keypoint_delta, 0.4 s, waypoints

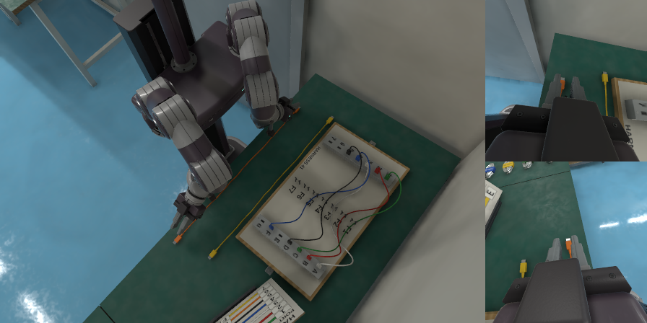R -349 1222 331, -54 59 -60, -75 -1 66, 22. L 74 1220 810, 54 59 61, 75 0 -67, 22. Base. Camera 1305, -9 90 42, 99 10 0

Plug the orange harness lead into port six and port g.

R486562486502502500502503499 L512565516497502501497502501 B500500500
